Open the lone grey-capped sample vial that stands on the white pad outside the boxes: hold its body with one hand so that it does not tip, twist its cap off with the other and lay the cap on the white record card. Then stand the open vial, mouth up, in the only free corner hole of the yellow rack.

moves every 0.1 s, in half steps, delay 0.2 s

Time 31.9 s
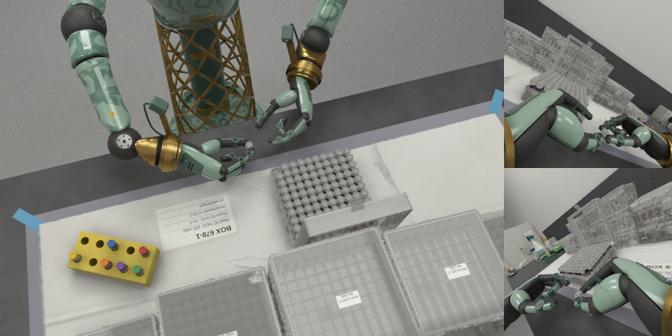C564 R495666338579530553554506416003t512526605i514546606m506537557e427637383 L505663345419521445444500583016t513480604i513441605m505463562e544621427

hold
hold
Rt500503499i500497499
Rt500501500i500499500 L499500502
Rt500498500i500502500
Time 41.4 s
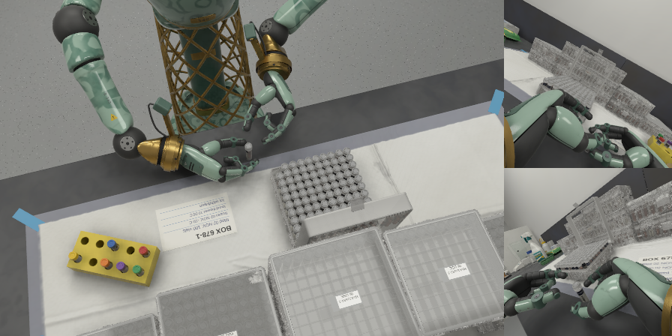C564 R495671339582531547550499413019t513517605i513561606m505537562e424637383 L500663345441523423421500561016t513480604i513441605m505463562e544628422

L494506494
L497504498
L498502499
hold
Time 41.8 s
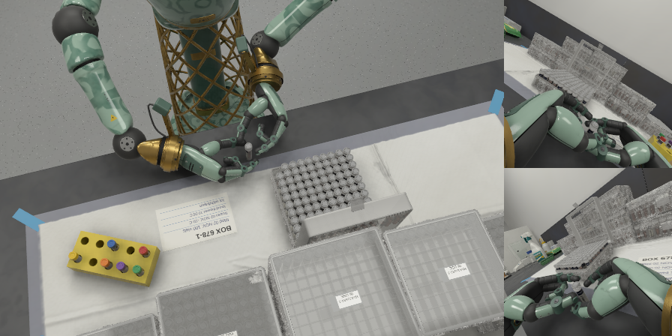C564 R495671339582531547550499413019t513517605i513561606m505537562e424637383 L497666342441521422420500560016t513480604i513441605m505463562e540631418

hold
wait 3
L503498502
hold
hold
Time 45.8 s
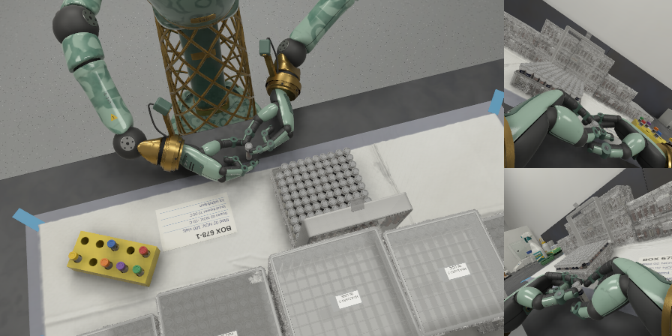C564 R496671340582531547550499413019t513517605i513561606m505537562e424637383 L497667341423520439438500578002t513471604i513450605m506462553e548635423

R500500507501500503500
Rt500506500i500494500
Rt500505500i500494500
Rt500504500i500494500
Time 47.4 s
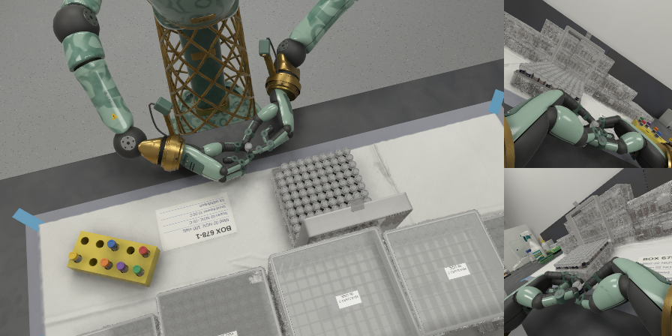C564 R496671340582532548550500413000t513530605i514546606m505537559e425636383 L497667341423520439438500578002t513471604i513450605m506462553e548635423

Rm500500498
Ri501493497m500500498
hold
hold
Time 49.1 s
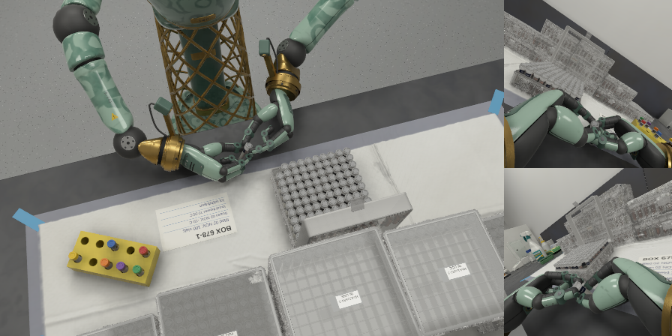C564 R496671340582532548550500413000t513532604i514544605m505537555e424636383 L497667341423520439438499578002t513471604i514451605m506462553e548635423

Rt500497500i500503500
Rt500496500i499504500
Rt500489500i499513500m500499502
Rt500489500i499513500m500498503
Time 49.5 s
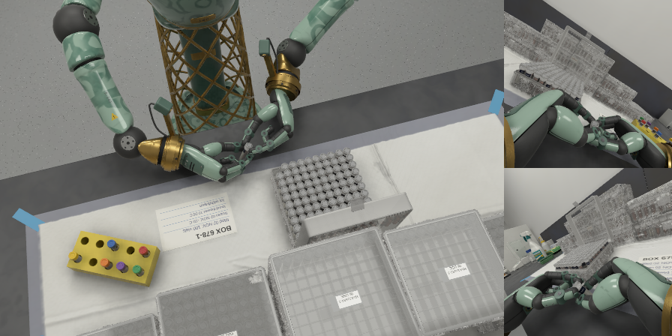C564 R496671340582532548550500413000t513530604i514546605m505537555e424636383 L497667341423520439438500578002t513471604i514451605m506462553e548635423

Rm500500506
hold
Ri500502500m500501504
hold
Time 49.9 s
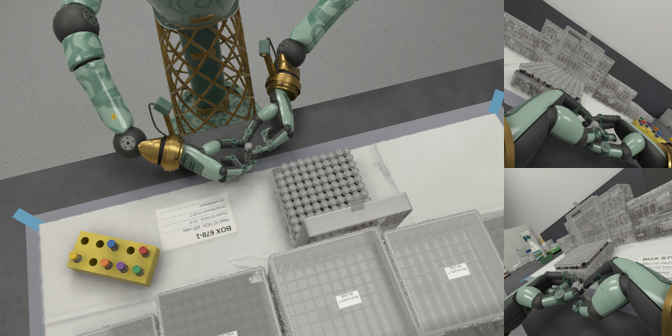C564 R496671340582532548550500413015t512519604i513559605m505536558e424636383 L497667341423520439438500578002t513471604i514451605m506462553e548635423

Rm500500502
Lt502492498
hold
hold
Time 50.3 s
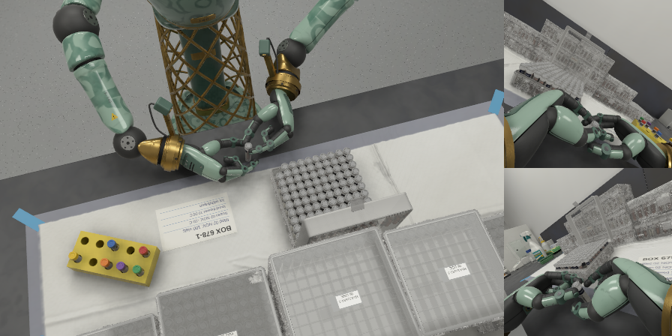C564 R496671340582532548550500413018t512518604i513561605m505536562e424636383 L497667341423520439438500578002t513471604i514451605m506462553e548635423

hold
hold
hold
R497498505499500497500 L498500503
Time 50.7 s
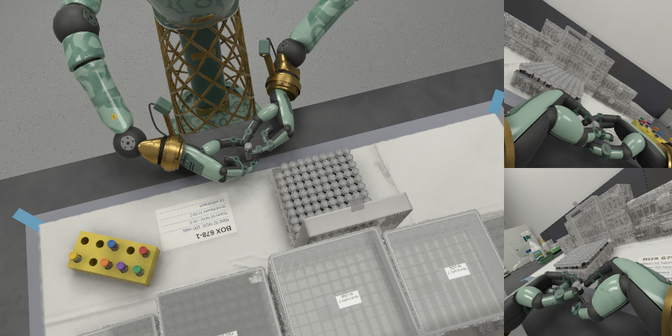C564 R496671340582532548550500413018t512518604i513561605m505536562e424636383 L497667341423520439438500578002t514471604i514451605m506462553e548635423

L498502503
hold
R498500503
hold
hold
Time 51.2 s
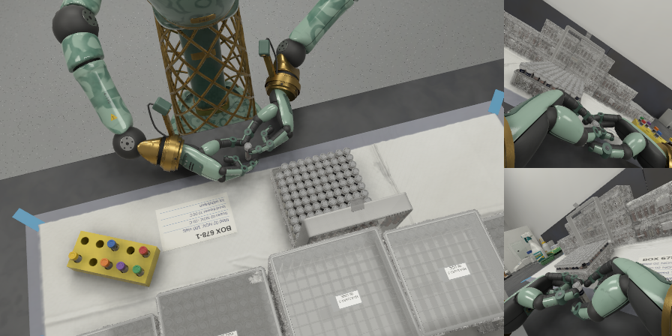C564 R495671340582531548550500414018t512518604i513561605m505536562e424637383 L497667341423520439438500578002t514471604i514451605m506462553e548635423

hold
R497500505t500504500i500496500
R496500507
Ri500496500
R497498505500498500500t500503501i500496500
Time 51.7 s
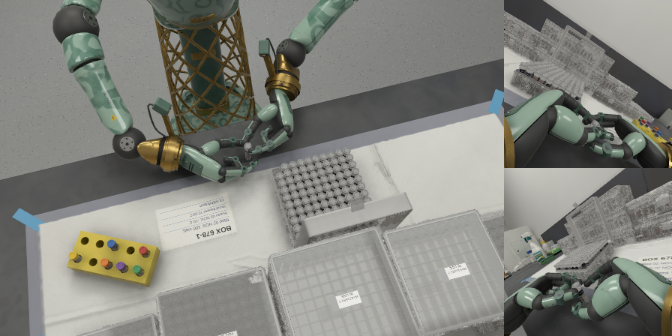C564 R495671339582531548550500414017t512518604i513561605m505536562e424637383 L497667341423520439438500578002t514471604i514451605m506462553e548635423

Rt500503501i500496500
R500500504t500503500i500496500
Rt500505500i500495500
Rt500505500i500495500
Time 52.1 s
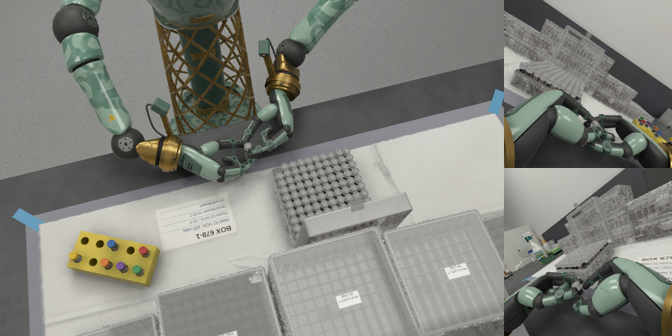C564 R495671340582531548551500414011t513523605i513556605m505536562e424637383 L497667341423520439438500578002t514471604i514451605m506462553e548635423

Ri500495500
Rt500505500i500495500
Rt500505500i501495500
Rt500502500i500499500
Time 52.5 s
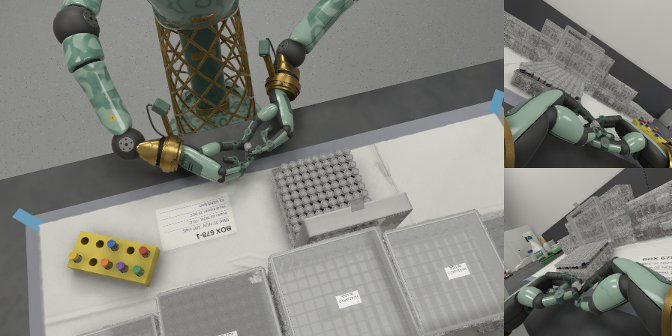C564 R495671340582531549551500414003t513528605i513550605m505536562e424637383 L497667341423520439438500578002t514471604i514451605m506462553e548635423

Rt500504498i501495498m500500499
Rt501508497i502491497m500500497
Rt501510496i502490496
Rt501510497m500500497
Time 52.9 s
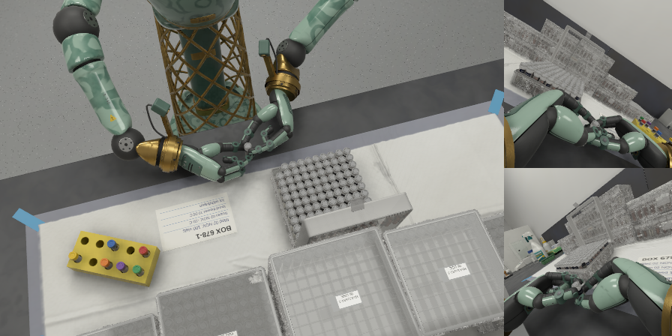C564 R495671340582531548551500414001t513529605i513548606m505536562e424637383 L497667341423520439438500578002t514471604i514451605m506462553e548635423

Ri501490496m500500497
hold
Rm500500497
hold
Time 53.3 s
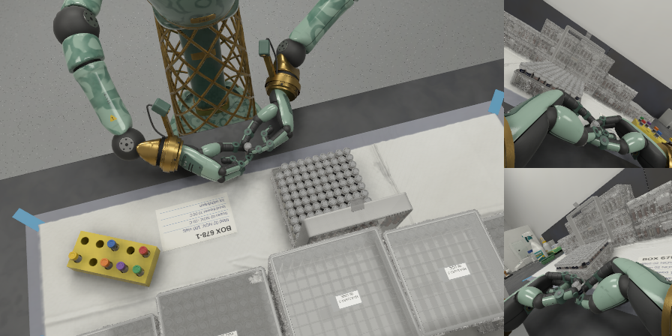C564 R495671340582531549551500414000t513530604i514547605m505537558e424637383 L497667341423520439438500578002t514471604i514451605m506462553e548635423

hold
Rt502518493i503483493m500500498 Lt501484494i502515493m500500501
Rt504528487i506474486m500501498 Lt502474488i504525487
Rt504531483i506470482 Lt503470484i505528483
Rm500501498 Lt503469484
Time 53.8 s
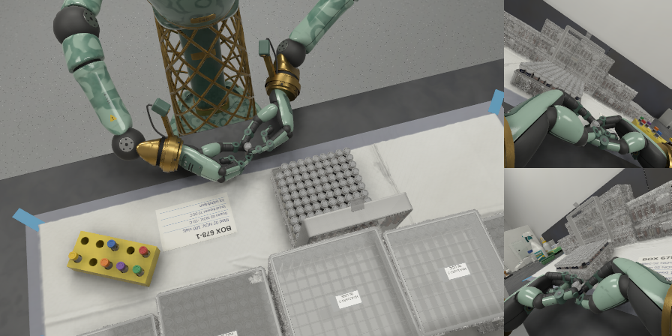C564 R495671340582531549551500414000t513530604i514547605m505537556e424637383 L497667341423520439438500578002t514471604i514452605m506462553e548635423

Rt505530484 L501502503m500500499
R497502505
L499504502
R498504503
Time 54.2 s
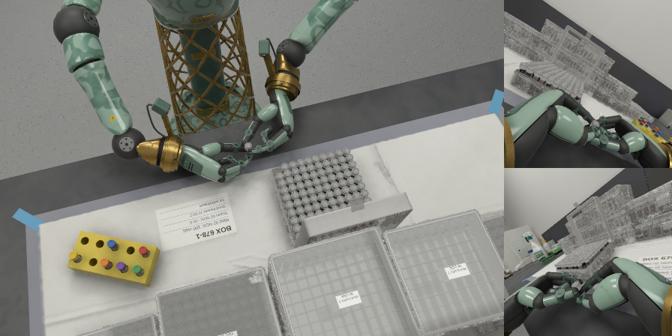C564 R495671340582531548551500414000t512532604i514547605m505538553e424637383 L497667341423520439438500578001t514470604i514452604m506462553e548635423

hold
hold
L498502503500490500500
L497502505500478500500
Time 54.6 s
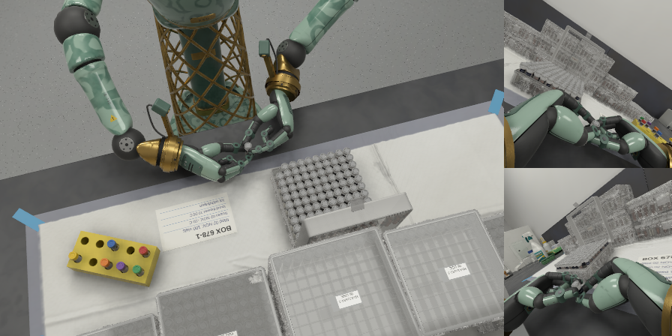C564 R495671340582530548551500414000t513532604i514547605m505538553e425638383 L497667341423520439438500578001t514470604i514452604m506462553e548635422

L496504507501472498500
L496504507501474498500
L497504505500484500500
hold
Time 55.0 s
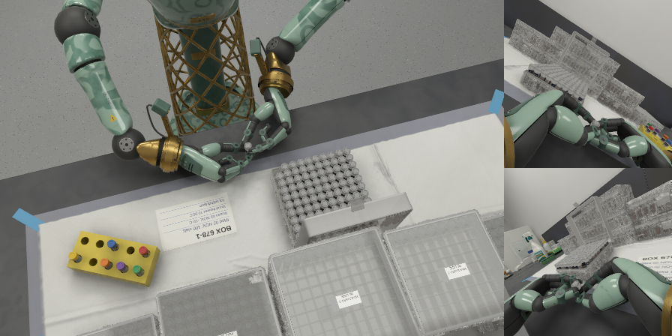C564 R495671340582530549551500414000t513532604i514547605m505538553e425638383 L497667341432520429428500569001t514470604i514452604m506462553e544634420

L500502500
hold
Lt503474487i505525486
Rt504525485 Lt502484493i502514493
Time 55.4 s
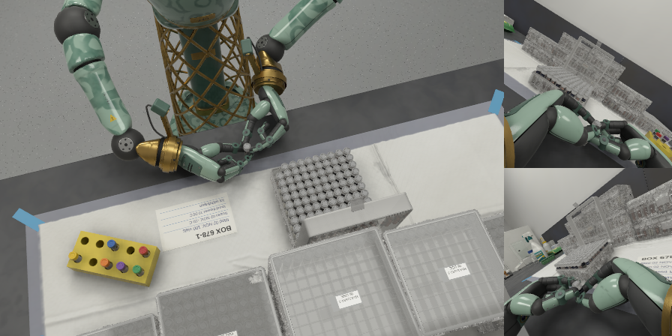C564 R495671340582531548551500414000t513532604i514547605m505538553e425638383 L497667342437520425423500564000t514469604i514453604m506462553e542633419

Lt503488495i502511495
R498496508t502499502i500501502m500499510 Lt501501503i499496503m499501510
hold
Rt503500503i500500501 Lt500499502i499499502
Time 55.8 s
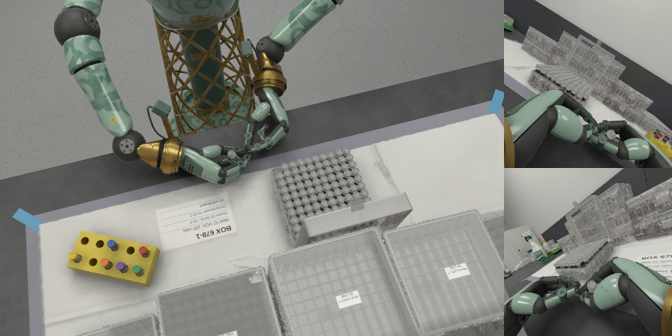C564 R495672339582531549551500414000t510538601i515541603m505538553e424637383 L497668341437520425423500564000t512464602i515457603m506462553e542633419

Rt502509497i501490496m500500502 Lt500497500i500503500m500500503
Rt504522490i504478489m500500497 L501498503t500505500i500499500
Rt506532481i507469480m500500497 L500490504t500514500i499488500
Rm500500497 L500482504t500516500i499486500
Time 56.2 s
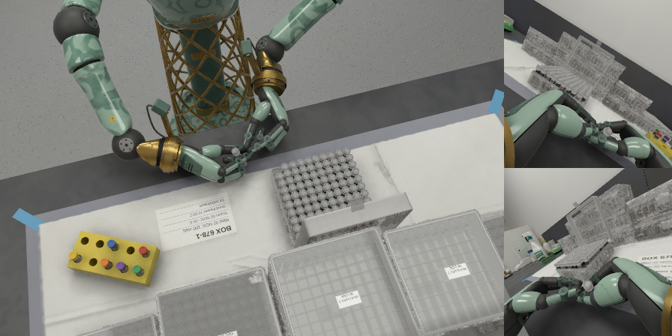C564 R495671340582531548551500414000t512535605i514543605m505537562e424637383 L497668341437520425423500564000t512465605i514454606m505463562e542633419

R499498506t508526485i506474483m500500497 L501480505
Rt510522488i504482489m500500498 L503480507
Rt510520489i503486491m500500498 L503488507
Ri503487492m500500498
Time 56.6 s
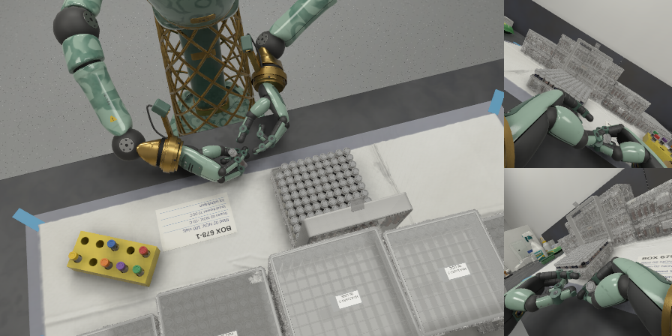C564 R495671340582531549551500414000t507543601i516533601m505537557e424637383 L497665342437520425423500564014t512479605i513443606m505464563e542631420

Rt510519490m500500498
Rt510517492i502489494
Rt510514493i502492496m500500499
hold
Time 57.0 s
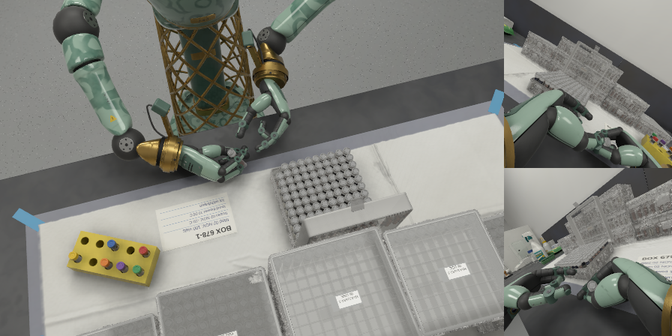C564 R495671340582531548551500414000t508543600i516532601m505538553e424637383 L498663342437520425423500564017t512481605i513441606m505464563e543630421

Rt511514493i502491495
hold
hold
hold
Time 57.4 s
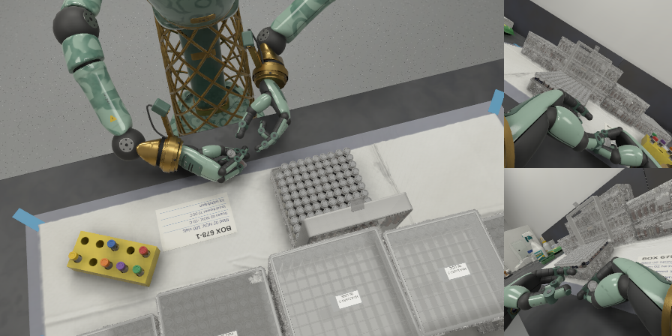C564 R495671340582531549551500414000t508544600i516533601m505538552e424637383 L498663342437520425423500564017t512481605i513441606m505464563e543630421

hold
hold
Rt512514493
hold
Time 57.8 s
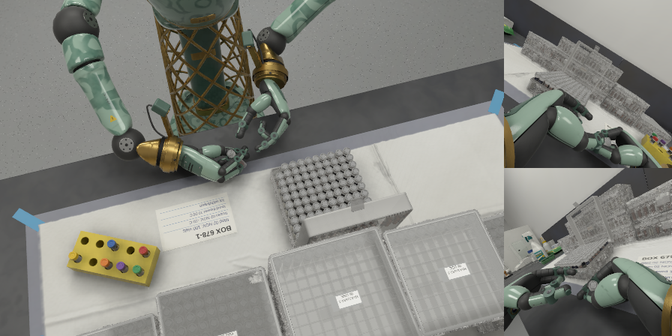C564 R495671340582531548551500414000t508544600i516533601m505538552e424637383 L498663342437520425423500564017t512481605i513441606m505464563e543630421

R500492504 L502498504500502500500
R500484504502504501500 L503498507
R500486507506514506500t513515493i502492496 L505498508501504498500
R501490510511524509500 L507498509502506497500
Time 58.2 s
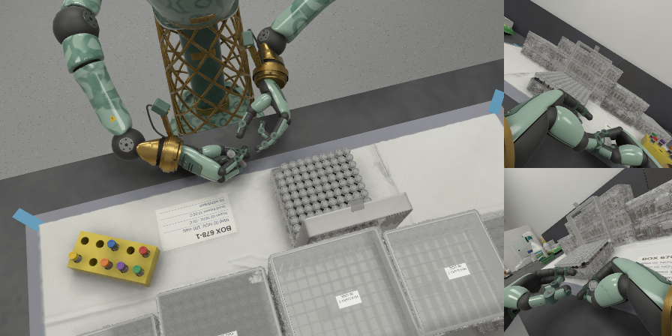C564 R495671340582531548551500414000t509544600i516533601m505538552e424637383 L498663342437520425424500565017t512481605i513441606m505464563e543630421

R501494510514528511500 L508496510501508498500
R502496508514528511500 L507496511501508498500
R502496508513528513500 L507498509501506498500
R502496508515530514500 L507498509501506498500
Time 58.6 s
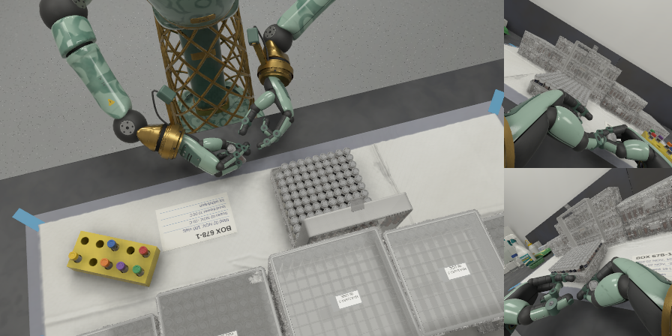C564 R496668340587532538537509408000t509544600i516533602m505538551e421628386 L499663344434522428427500568017t512481605i513441606m505464563e546629423

R502498508516530512500t514514492i502492495 L507498509502508497500
R502498508514530511500 L507498509504508498500
R502500508514530511500 L507498509503506499500
R502504513516528512500e534470521 L505498510501506498500
